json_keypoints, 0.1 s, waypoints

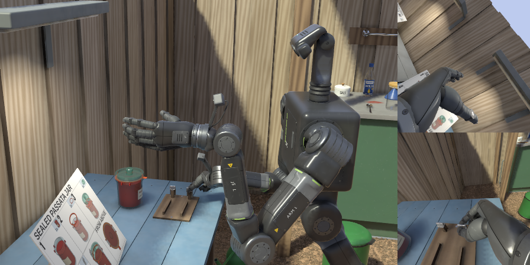R 388 -302 898, 71 -24 -67, -30 -95 2, 0, tips 15 34 124, 17 54 126, 6 44 74, -10 40 66, -21 39 60. L 498 252 1350, 69 -72 10, -73 -69 1, 96, tips 15 12 123, 21 -106 124, 4 -106 125, -13 -107 122, -28 -104 102. Base. Camera 368 1409 1692, 0 -95 -31, -100 0 2
{"right": {"points": [303.6, -273.3, 978.4, 391.5, -292.2, 898.2, 385.5, -311.2, 898.6], "thumb": [15.3, 34.2, 124.4], "index": [16.6, 53.9, 126.3], "middle": [6.2, 43.9, 74.3], "ring": [-9.9, 40.4, 66.2], "little": [-21.1, 38.7, 60.1]}, "left": {"points": [415.4, 338.0, 1337.3, 455.6, 211.6, 1350.5, 539.8, 291.4, 1348.8], "thumb": [15.0, 12.0, 123.1], "index": [21.1, -105.7, 124.2], "middle": [3.9, -106.2, 125.3], "ring": [-12.6, -106.9, 121.5], "little": [-28.2, -104.4, 102.2]}, "base": [0.0, 0.0, 0.000]}

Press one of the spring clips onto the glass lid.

{"right": {"points": [303.1, -274.2, 978.2, 391.4, -292.1, 898.3, 385.5, -311.2, 898.5], "thumb": [15.3, 39.3, 124.5], "index": [17.1, 51.0, 125.7], "middle": [6.4, 43.5, 74.0], "ring": [-9.9, 40.4, 65.8], "little": [-20.8, 38.7, 60.1]}, "left": {"points": [414.8, 338.1, 1338.1, 455.2, 211.7, 1350.7, 539.2, 291.6, 1349.0]}, "base": [0.0, -0.6, 0.000]}
